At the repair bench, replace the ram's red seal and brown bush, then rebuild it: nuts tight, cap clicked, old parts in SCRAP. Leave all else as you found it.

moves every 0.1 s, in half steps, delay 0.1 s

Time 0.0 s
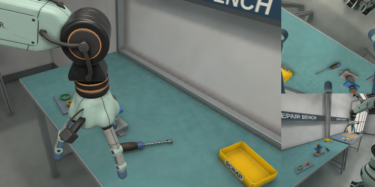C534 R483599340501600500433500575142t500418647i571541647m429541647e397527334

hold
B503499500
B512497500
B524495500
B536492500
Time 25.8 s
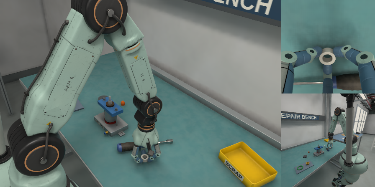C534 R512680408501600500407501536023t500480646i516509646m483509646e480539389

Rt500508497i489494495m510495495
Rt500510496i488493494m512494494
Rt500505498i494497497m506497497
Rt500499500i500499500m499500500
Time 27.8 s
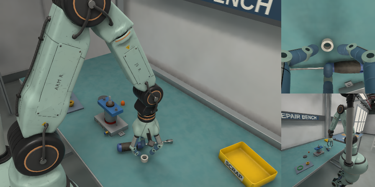C534 R512669408500600501407500536040t500472646i524514646m476514646e472533383

hold
Rt500497501i503502501m498502501
Rt500488503i514508504m487508504
Rt500466505i527516504m473516505
Rt500456501i539522500m461522501
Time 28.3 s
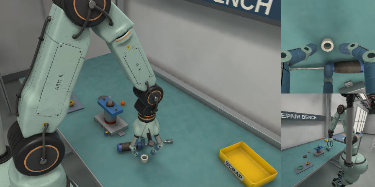C534 R512669408500600500407500536051t500467648i529517648m471517648e472533383

Rt500465497i530517497m470517497
Rt500481496i521512495m479512495
Rt500491497
Rm495503498
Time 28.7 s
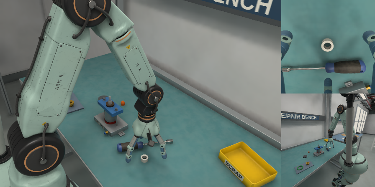C534 R512669408500600500407500536133t500424649i564537649m436537649e472533383

Rt500496498
Rt500497499
R499492503t500513500i490494500m510494500
R496480506
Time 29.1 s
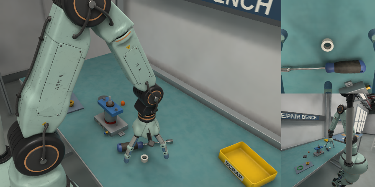C534 R512669408500600500407500536142t500417646i571541647m429541647e472533383

R489470514t500512500i491495500m509495500
R485466523t500507499i491495499m509495499
R479466530t500505500i491495500m509495500
R472464538t500505500i490495500m509495500
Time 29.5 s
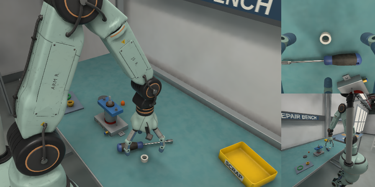C534 R510664411500600500407500536119t500433647i559534647m442534647e467531381

R467464545500500500500t500506500i490494500m510494500
R464468549t500507500i490494500m510494500
R463470552t500508500i490494500m510494500
R463468552t500508500i490494497m510494497
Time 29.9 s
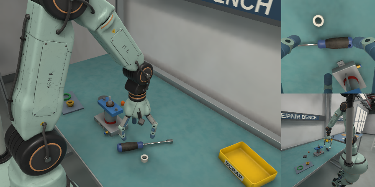C534 R503656420501600500407501536096t500440647i546527647m454527647e460529380

R461468553t500508500i490494493m510494493
R462468554t500508500i490494490m510494490
R462470554t500509499i490495489m510495489
R462470554500500500500t500512493i496498494m504498494
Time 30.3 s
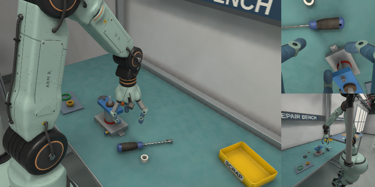C534 R495650430501600500407501536072t500449647i535520642m465520642e456528379

R461470553t500512490i497498496m503498496
R463470552t500512488
R465470551t500507498i496498498m504498498
R465472551t500498502i500500499m501500500
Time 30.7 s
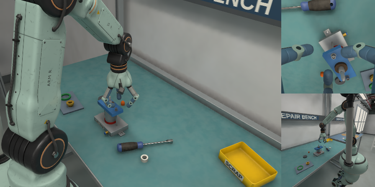C534 R486642443501600500407501536049t500466637i527516633m472516633e455528380

R468478547t500499499
R471486541t500502496i500500499m500500499
R475496535t500503498i496498499m504497498
R479504526t500499500i500500501m499500500
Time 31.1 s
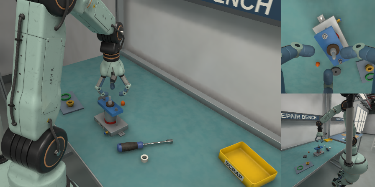C534 R479637453501600500407501536047t500467635i527515632m474515633e454529384

R486514518t500500498
R491524513i502501501
R495532507
R499534503
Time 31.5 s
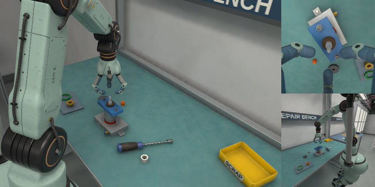C534 R475640458500600500407500536046t500468633i526515633m474515633e455530388

R500532500
R500530500
R500526500
R500524500
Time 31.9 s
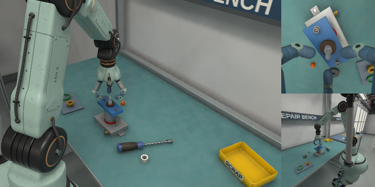C534 R475646458500600500407500536046t500469632i526515633m473515633e456532392

R500516500
hold
R502502499
hold
